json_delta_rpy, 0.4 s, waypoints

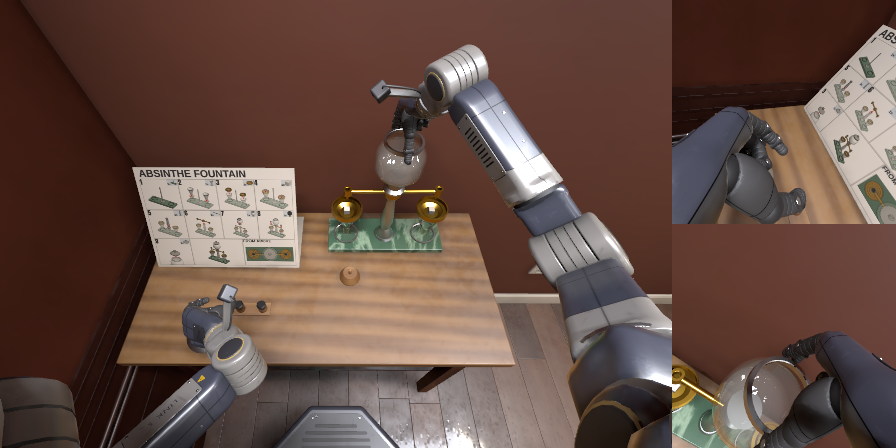R 659 -146 385, 0 2 -100, 100 6 0, 96, tips 15 -12 123, 24 104 125, 7 106 126, -10 40 66, -21 39 60. L 372 263 175, 71 0 -71, 0 -100 0, 26, tips 15 -18 124, 15 -75 126, 6 -44 74, -10 -40 66, -22 -39 60. Base. Head 0 54. Camera 107 0 834, 59 0 -81, 0 -100 0

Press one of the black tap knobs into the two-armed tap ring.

{"right": {"position": {"x": 0.0, "y": 0.0, "z": 20.0}, "grip": 0.98, "thumb": {"thumb_x": 0.0, "thumb_y": 4.5, "thumb_z": 1.5}, "index": {"index_x": 0.0, "index_y": -2.0, "index_z": 0.5}, "middle": {"middle_x": 0.0, "middle_y": -3.0, "middle_z": -0.5}, "ring": {"ring_x": -0.2, "ring_y": 0.2, "ring_z": 0.4}, "little": {"little_x": 0.7, "little_y": -0.1, "little_z": -0.8}}, "left": {"position": {"x": 0.0, "y": 0.0, "z": -40.0}, "rotation": {"roll": 0.1, "pitch": 0.2, "yaw": -0.5}, "thumb": {"thumb_x": 0.1, "thumb_y": 0.0, "thumb_z": 0.0}, "index": {"index_x": -0.1, "index_y": 0.0, "index_z": 0.0}, "middle": {"middle_x": 0.4, "middle_y": -0.2, "middle_z": -0.7}, "ring": {"ring_x": -0.1, "ring_y": 0.1, "ring_z": 0.0}, "little": {"little_x": 0.3, "little_y": 0.0, "little_z": -0.9}}, "base": {"forward": 0.0, "left": -0.1, "turn_left": 0.0}, "head": {"pan": 0.1, "tilt": 0.0}}
